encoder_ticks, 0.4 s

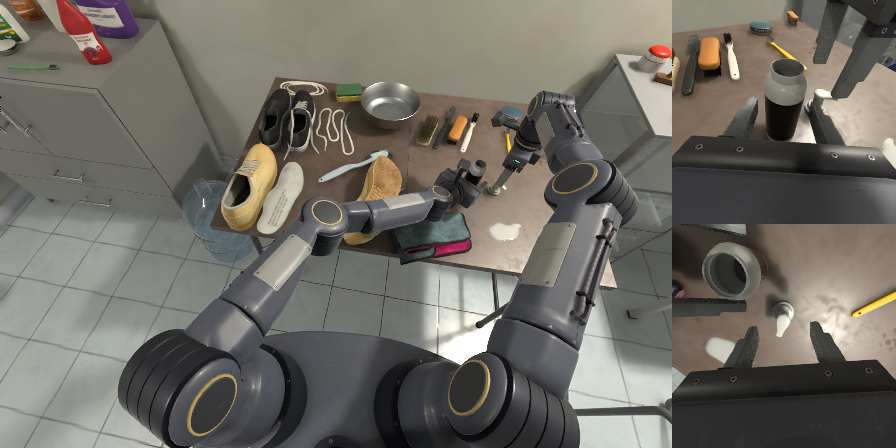R joints 23 72 17 28 -37 75 -72, 663 -424 805, 3 -2 -100, 87 -50 4, 62. L joints -19 112 59 34 9 -18 88, 658 -340 782, 70 -63 -34, -67 -74 0, 62. Torso joints 493. Camera 43 3 1492, 52 4 -85, 8 -100 0
2313,2864,2241,2363,1631,2899,1230,62,1828,3327,2724,2433,2154,1847,3046,62,493

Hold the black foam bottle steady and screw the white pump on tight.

2313,2864,2241,2363,1631,2900,1230,62,1768,3355,2720,2304,2191,1915,3035,62,493
